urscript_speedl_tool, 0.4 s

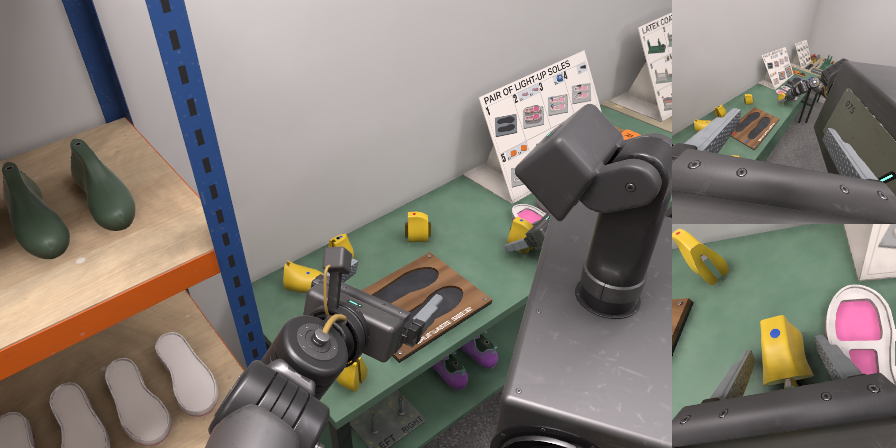R 375 994 1140, -52 70 49, 69 0 72, 81. L 25 544 546, 47 33 82, 85 9 -53, 110. Base. Camera 1019, -5 62 78, 100 8 0

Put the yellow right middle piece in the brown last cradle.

speedl(in_tool([-0.001, 0.000, 0.001, 0.00, 0.00, 0.00]), a=5) # right
rq_move(158) # right
speedl(in_tool([0.000, 0.000, 0.000, 0.00, 0.00, 0.00]), a=5) # left
rq_move(0) # left
set_base([0.000, 0.000, 0.000])
